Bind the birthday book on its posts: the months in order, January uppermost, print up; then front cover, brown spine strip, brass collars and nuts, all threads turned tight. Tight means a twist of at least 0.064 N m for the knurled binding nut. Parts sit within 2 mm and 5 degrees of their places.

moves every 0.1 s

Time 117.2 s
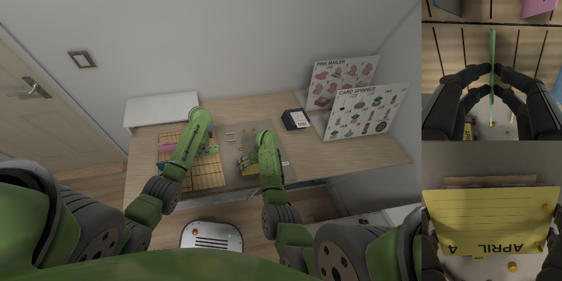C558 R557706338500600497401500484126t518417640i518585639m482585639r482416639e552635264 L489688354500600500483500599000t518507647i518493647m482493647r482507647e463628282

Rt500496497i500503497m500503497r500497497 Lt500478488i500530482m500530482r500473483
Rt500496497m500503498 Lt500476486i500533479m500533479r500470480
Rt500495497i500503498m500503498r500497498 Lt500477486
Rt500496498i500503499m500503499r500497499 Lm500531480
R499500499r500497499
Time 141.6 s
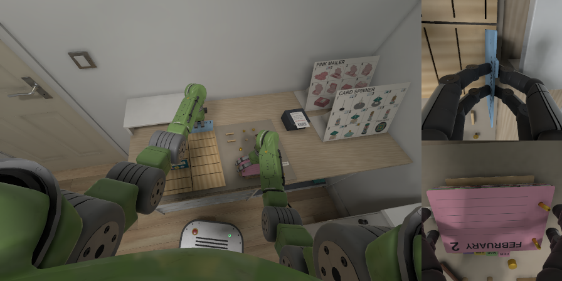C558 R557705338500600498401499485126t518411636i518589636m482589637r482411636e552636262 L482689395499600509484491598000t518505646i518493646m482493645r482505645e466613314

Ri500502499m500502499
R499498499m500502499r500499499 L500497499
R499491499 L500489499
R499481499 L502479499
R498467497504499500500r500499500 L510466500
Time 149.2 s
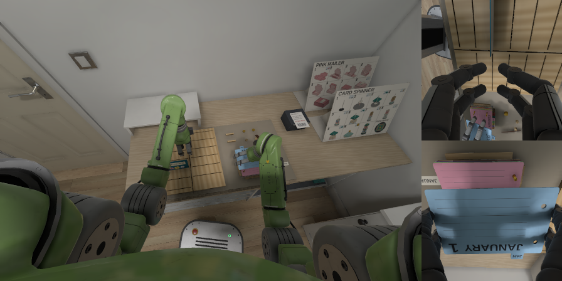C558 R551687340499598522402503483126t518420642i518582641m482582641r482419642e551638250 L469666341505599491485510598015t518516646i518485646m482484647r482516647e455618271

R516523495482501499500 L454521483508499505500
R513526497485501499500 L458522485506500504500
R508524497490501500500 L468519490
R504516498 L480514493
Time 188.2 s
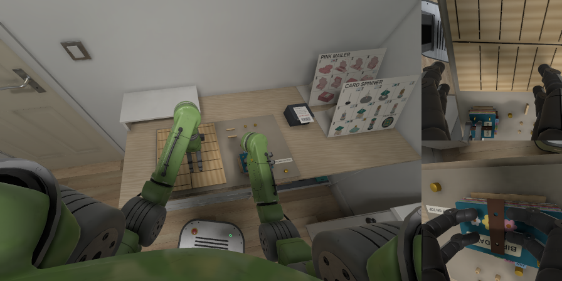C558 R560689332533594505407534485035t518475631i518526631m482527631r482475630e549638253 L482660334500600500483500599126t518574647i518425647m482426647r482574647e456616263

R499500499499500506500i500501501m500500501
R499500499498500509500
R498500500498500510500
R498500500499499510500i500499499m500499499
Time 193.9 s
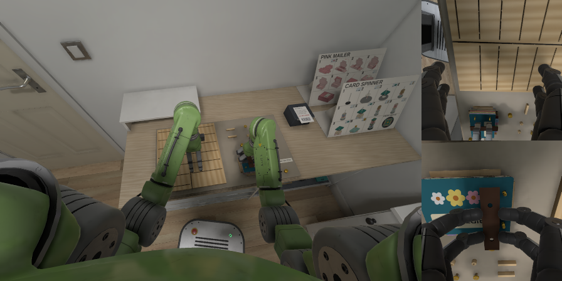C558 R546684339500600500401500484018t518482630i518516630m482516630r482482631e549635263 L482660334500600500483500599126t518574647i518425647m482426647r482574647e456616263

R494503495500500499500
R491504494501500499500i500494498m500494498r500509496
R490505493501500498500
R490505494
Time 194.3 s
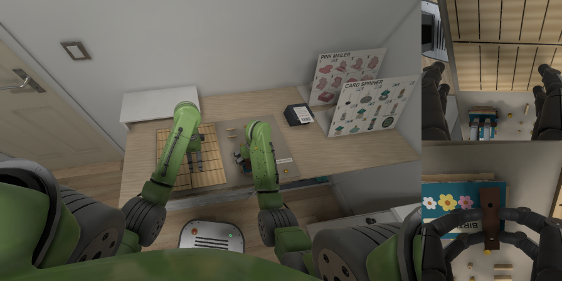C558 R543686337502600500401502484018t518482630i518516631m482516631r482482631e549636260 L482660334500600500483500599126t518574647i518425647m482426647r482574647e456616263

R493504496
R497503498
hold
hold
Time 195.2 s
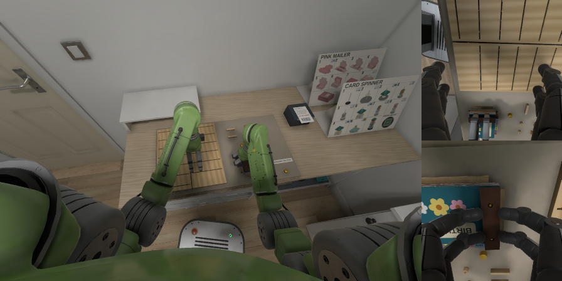C558 R541689336501600500401501484018t518482630i518516631m482517631r482483631e549637260 L482660334500600500483500599126t518574647i518425647m482426647r482574647e456616263

R500506500
R500505499t500502499i500495498m500495498r500506497
R500503499t500501499i500498499m500498499r500502499
R500501499t500499500i500501500m500501500r500499500
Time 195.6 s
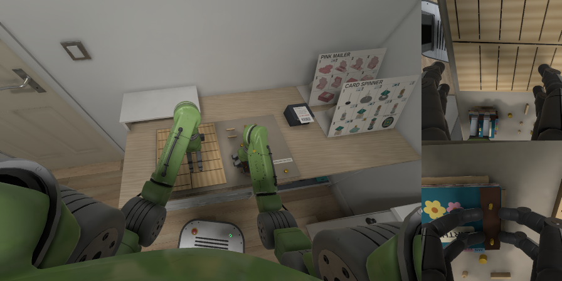C558 R541691336501600500401501484018t518482630i518516631m482517631r482482631e549637259 L482660334500600500483500599126t518574647i518425647m482426647r482574647e456616263

Rt500498500i500502500m500502500
Rt500497500i500503500m500503500r500497500
Rt500494500i500507500m500507500r500494500
Rt500496500
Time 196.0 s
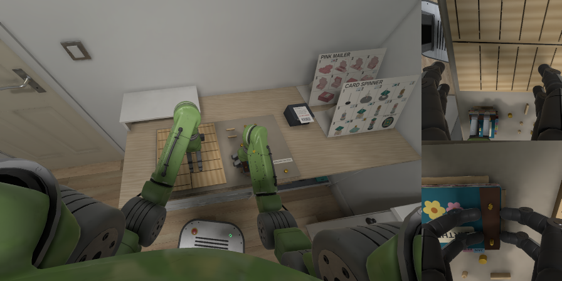C558 R541691336501600500401501484025t518478630i518520631m482520631r482480631e549637259 L482660334500600500483500599126t518574647i518425647m482426647r482574647e456616263

hold
hold
hold
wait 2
R500495499
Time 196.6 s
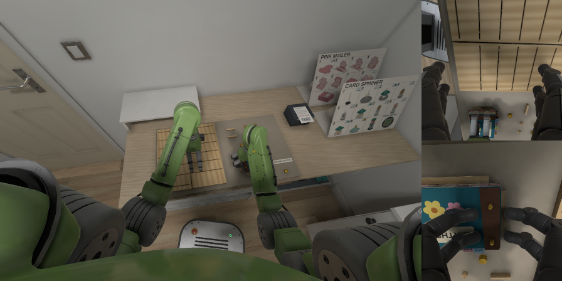C558 R541691336501600500401501484032t518476630i518524631m482524631r482476631e549637259 L482660334500600500483500599126t518574647i518425647m482426647r482574647e456616263

R500489499
R500481499
R500476499
R500478500
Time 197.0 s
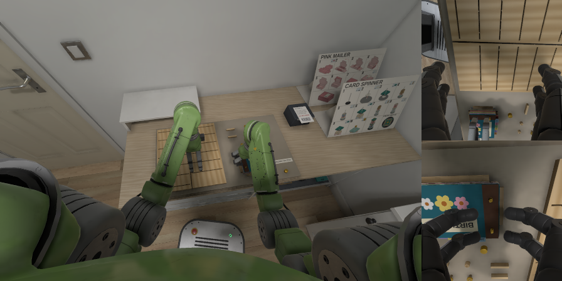C558 R541683336501600501401501484032t518476630i518524631m482524631r482476631e549636260 L482660334500600500483500599126t518574647i518425647m482426647r482574647e456616263

R500485499
R500493499
hold
R500499500
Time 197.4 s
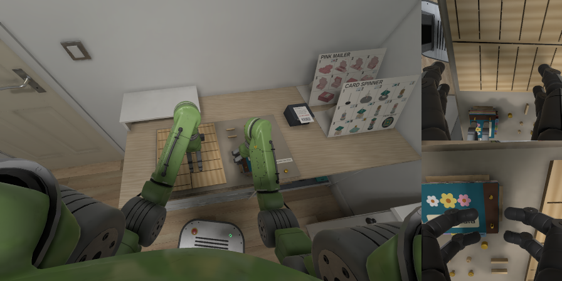C558 R541681336501600500401501484032t518476630i518524631m482524631r482476631e548635261 L482660334500600500483500599126t518574647i518425647m482426647r482574647e456616263

hold
hold
hold
B501497505
B502488518
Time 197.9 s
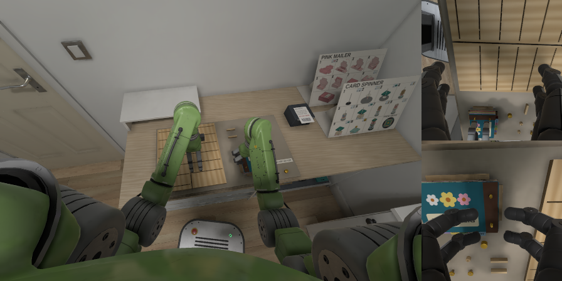C558 R542681336501600500401501484032t518476630i518524631m482524631r482476631e549634261 L482660334500600500483500599126t518574647i518425647m482426647r482574647e456616263

B503477537
B504466553
B506460562
B506459563
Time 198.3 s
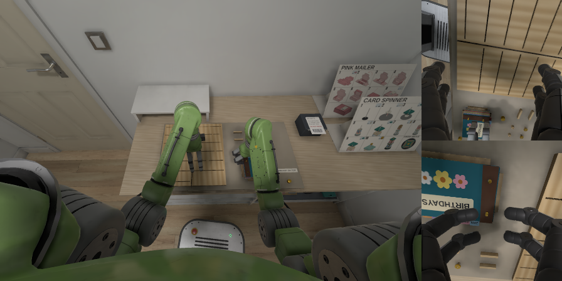C558 R542681336501600500401501484032t518476630i518524631m482524631r482476631e548635260 L482660334500600500483500599126t518574647i518425647m482426647r482574647e455616264

B505463558
B504472545
B502484526
hold
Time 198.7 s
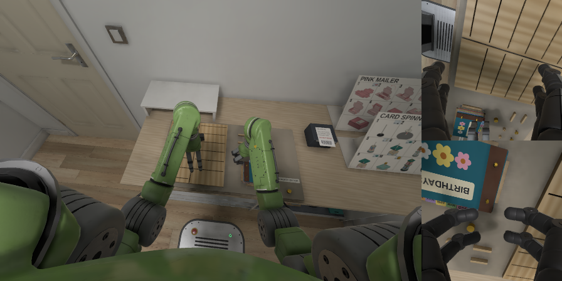C558 R540681336501600500401501484032t518476630i518524631m482524631r482476631e546634261 L480660334500600500483500599126t518574647i518425647m482426647r482574647e454616263

hold
hold
L500499498
hold
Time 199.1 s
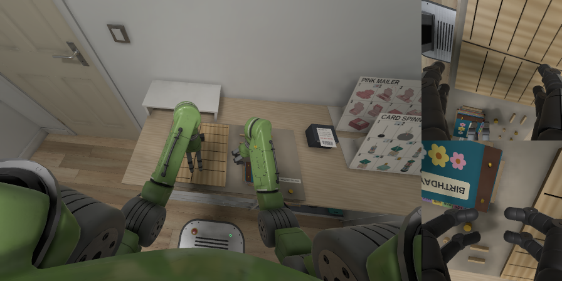C558 R542681336501600500401501484032t518476630i518524631m482524631r482476631e550634261 L482660334500600500483500599126t518574647i518425647m482426647r482574647e457616263

hold
hold
hold
hold
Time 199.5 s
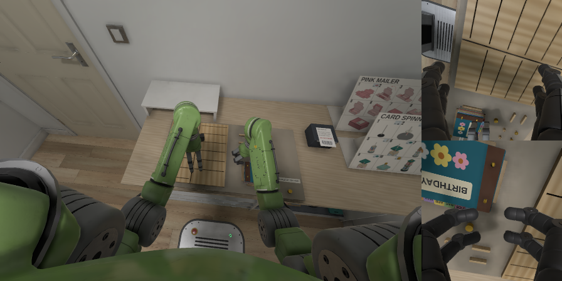C558 R541681336501600500401501484032t518476630i518524631m482524631r482476631e548634261 L482660333500600500483500599126t518574647i518425647m482426647r482574647e456616263

R503500507500493500500t500501500i500499499m500499499
R509501516500485500500t500503499i500496498m500496498r500504498
R516502530500474500500t500502500i500499500m500498500r500502500
R521502541500465500500t500502500i500497499m500497499r500503499
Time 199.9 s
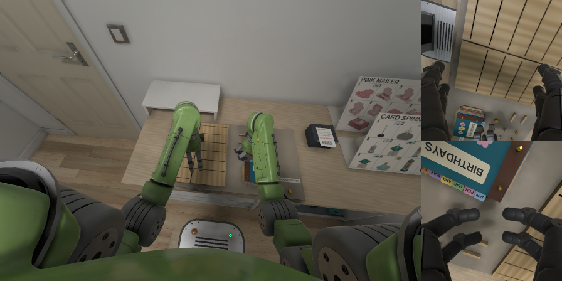C558 R546682345501600500409501459027t518478630i518522630m482522630r482478630e549633267 L482660334500600500483500599126t518574647i518425647m482426647r482574647e456616263

R525502548500460500500t500503499i500495498m500495498r500505498
R526502549500458500500t500500501i500500501m500501501r500499501
R525502549501457500500m500502501r500498501
R524503548501457500500t500498501
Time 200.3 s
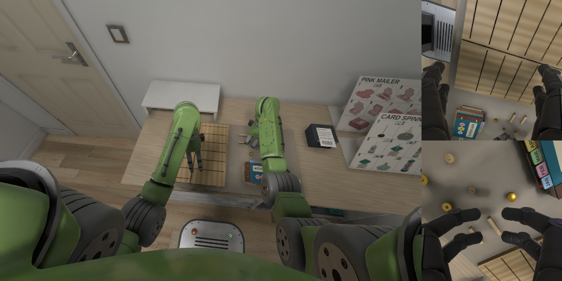C558 R556683365500600499447499415026t518479631i518521631m482521630r482479630e552625286 L482660333500600500483500599126t518574647i518425647m482426647r482574647e456616262

R523509545501460500500i500502500
R521516540501465500500
R514519527501476500500
R508517515502487500500
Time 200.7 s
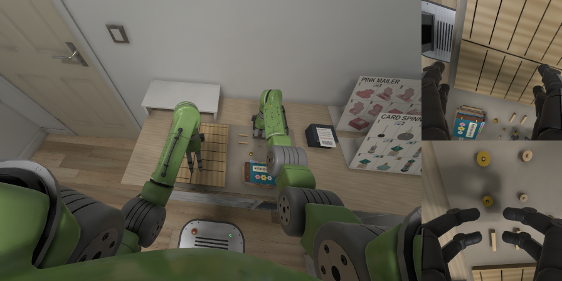C558 R563690379500600498487498401028t518478631i518522630m482522630r482478630e556614303 L482660333500600500483500599126t518574647i518425647m482426647r482574647e456616262

R503511504
hold
hold
R499499499
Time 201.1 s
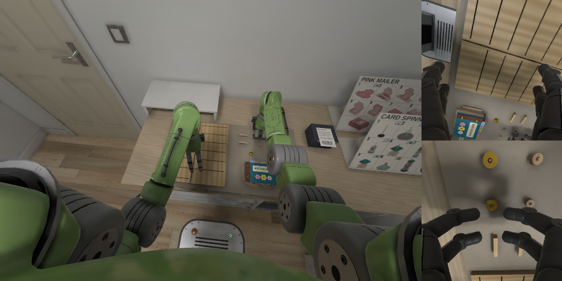C558 R564692380500600500489500401028t518478631i518522630m482522630r482478630e556614304 L482660333500600500483500599126t518574647i518425647m482426647r482574647e456616262

R499500500
R499503499500499500500
R500507498
R500510498
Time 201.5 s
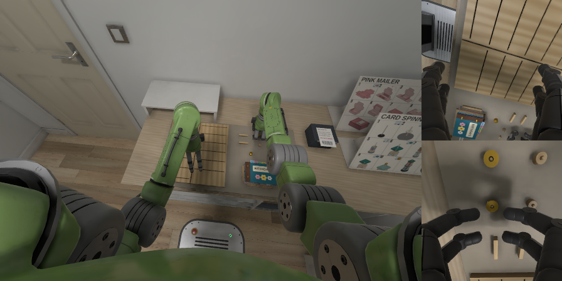C558 R564694380500600500490500400028t518478631i518522630m482522630r482478630e556614304 L482660333500600500483500599126t518574647i518425647m482426647r482574647e456616262

R500511498
R500508499
R500506499t500504500i500497500m500498500r500502500
Rt500506500i500495500m500495500r500505500
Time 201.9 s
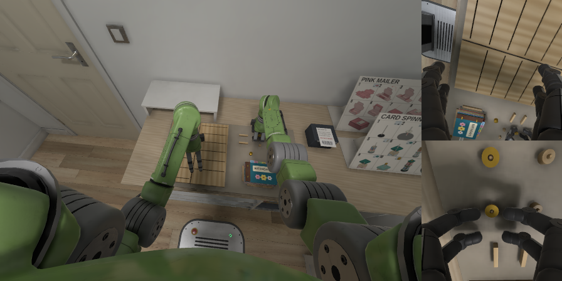C558 R564697380500600500490500400025t518480631i518521630m482521630r482479630e556614306 L482660333500600500483500599126t518574647i518425647m482426647r482574647e456616262

hold
Rt500503500i500495500m500495500r500505500
Rt500502500i500495500m500495500r500505500
Rt500502500i500495500m500495500r500505500
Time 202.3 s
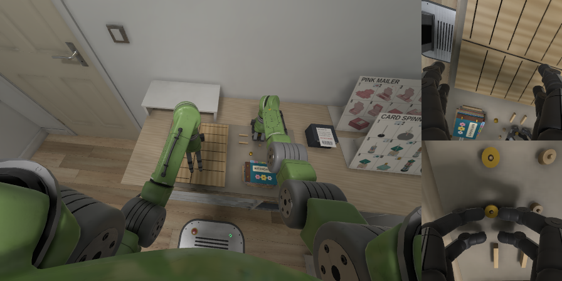C558 R564697380500600500490500401015t518485631i518515631m482515630r482485630e556614306 L482660333500600500483500599126t518574647i518425647m482426647r482574647e456616262

Rt500503500i500495500m500495500r500505500
Rt500498500i500501500m500495500r500505500
Ri500501499m500495500r500505500
Rm500495500r500505500
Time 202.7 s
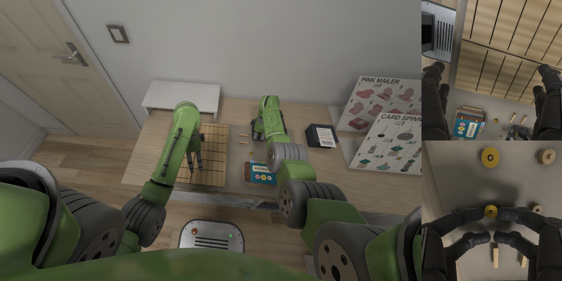C558 R564697380500600500490500401016t518483631i518515630m482509630r482491630e556614306 L482660333500600500483500599126t518574647i518425647m482426647r482574647e456616262

Rm500495500r500505500
Rt500503500i500499500m500499500r500501500
Rt500505498i500495498m500497497r500503497
Rt500507497i500492497m500494496r500506496
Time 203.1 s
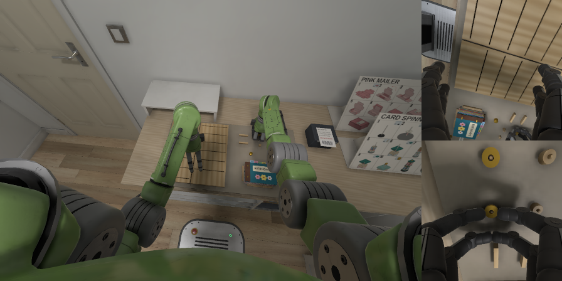C558 R564697380500600500490500401013t518486630i518514630m482506630r482493630e556614306 L482660333500600500483500599126t518574647i518425647m482426647r482574647e456616262

Rt500504498i500494498m500495497r500505497
Ri500494498
Rt500504498i500493497m500495497
Rr500505498
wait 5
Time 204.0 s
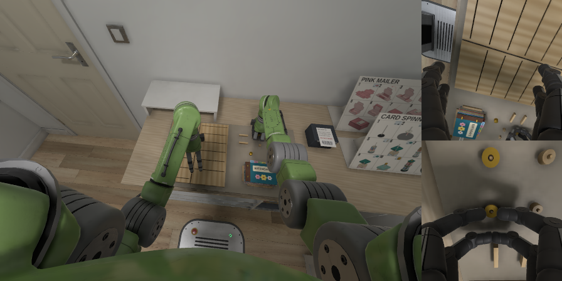C558 R564697380500600500490500401012t518486630i518514630m482506629r482494630e556614306 L482660333500600500483500599126t518574647i518425647m482426647r482574647e456616262

R500496498
R500491498
R500484499
R499478497500502500500
